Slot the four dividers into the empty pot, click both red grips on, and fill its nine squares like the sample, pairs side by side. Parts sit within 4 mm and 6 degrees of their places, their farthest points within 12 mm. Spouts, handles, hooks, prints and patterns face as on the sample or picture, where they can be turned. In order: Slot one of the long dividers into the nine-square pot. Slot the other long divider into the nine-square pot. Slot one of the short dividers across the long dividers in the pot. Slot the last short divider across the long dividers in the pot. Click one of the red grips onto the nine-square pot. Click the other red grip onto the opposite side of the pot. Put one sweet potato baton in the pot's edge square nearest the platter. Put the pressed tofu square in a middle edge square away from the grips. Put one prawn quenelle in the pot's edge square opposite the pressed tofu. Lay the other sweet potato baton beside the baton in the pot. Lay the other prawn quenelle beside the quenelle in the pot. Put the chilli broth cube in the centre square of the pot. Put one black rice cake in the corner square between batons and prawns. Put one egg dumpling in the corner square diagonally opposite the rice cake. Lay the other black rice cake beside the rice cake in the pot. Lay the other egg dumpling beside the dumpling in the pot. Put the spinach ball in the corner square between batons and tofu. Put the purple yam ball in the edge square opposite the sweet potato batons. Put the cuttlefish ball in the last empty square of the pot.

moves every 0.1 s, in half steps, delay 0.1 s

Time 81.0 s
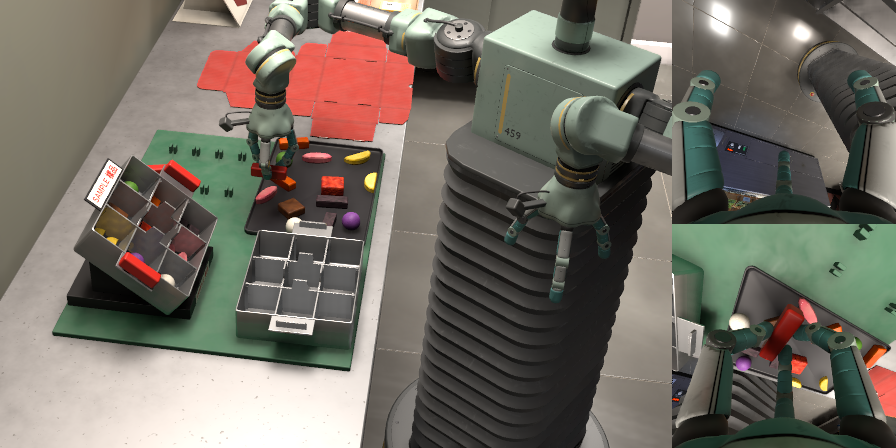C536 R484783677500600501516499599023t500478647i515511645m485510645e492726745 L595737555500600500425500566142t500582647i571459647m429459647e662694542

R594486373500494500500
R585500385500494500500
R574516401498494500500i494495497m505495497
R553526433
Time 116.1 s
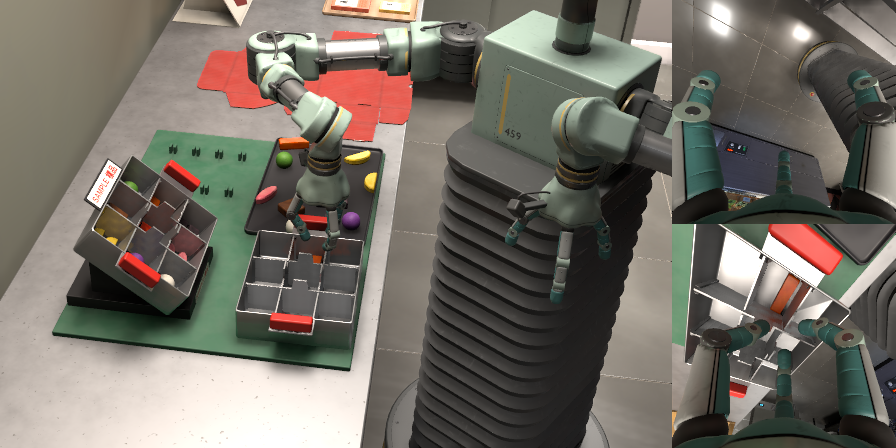C536 R506784627500600500599500488038t500473647i524514647m477514646e481728693 L595737554500600500425500566142t500582647i571459647m429459647e662694542

hold
R499486506500498500500t500492500i507504500m493504501
R497474514500494500500t500491500i508505500m492504501
R488464538500484500500m493504500
R480464567500472502500
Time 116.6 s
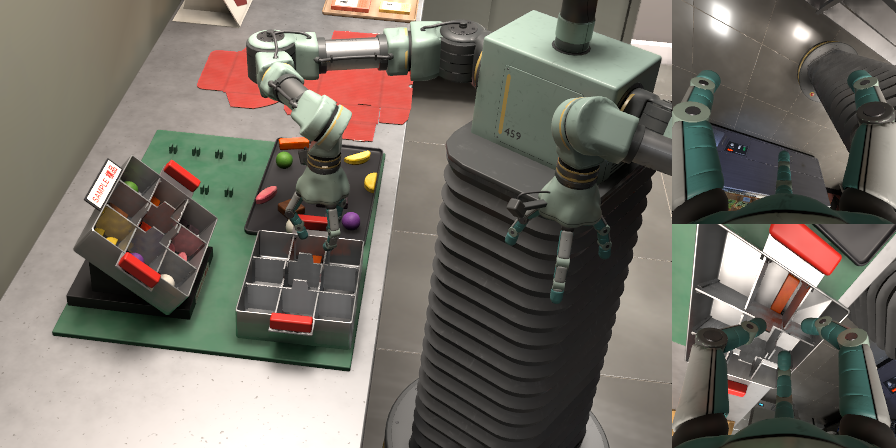C536 R506782628500600500599500489052t500465647i530517647m471517647e481726695 L595737554500600500425500566142t500582647i571459647m429459647e662694542

R468478606500458502500
R458494634500446500500
R452512651500440500500
R448522659500436500500
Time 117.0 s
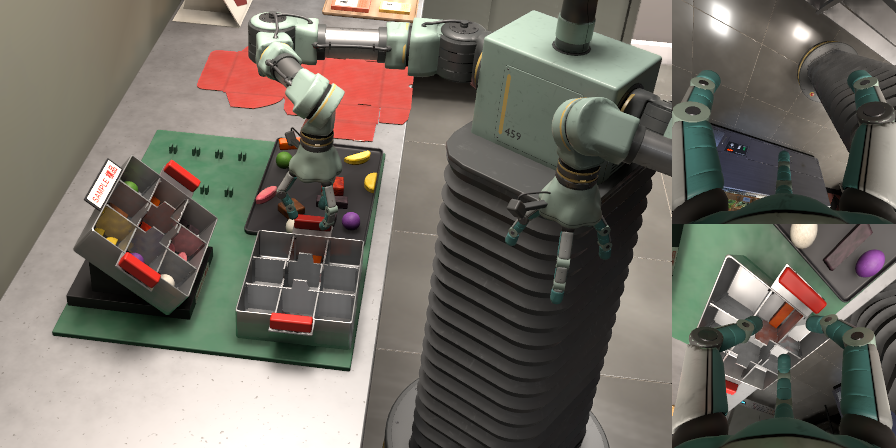C536 R500779643500600499599501512056t500464647i532518647m469518647e482723715 L595737554500600500425500566142t500582647i571459647m429459647e662694542

R448532659500436500500
R452540653502436500500
R458552634502444500500
R467558610502454502500
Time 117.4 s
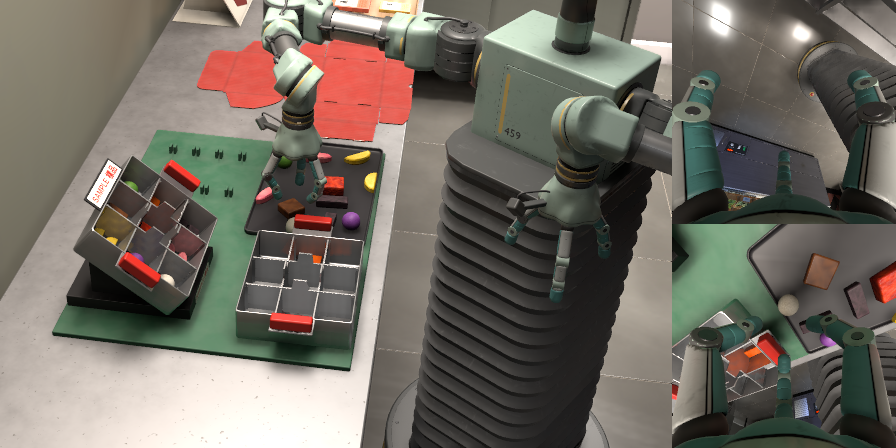C536 R493784665500600499591500540056t500464647i532518647m469518647e488724736 L595737555500600500425500566142t500582647i571459647m429459647e662694542

R478554575500468502500
R489544545
R496530520
R498516508502496500500
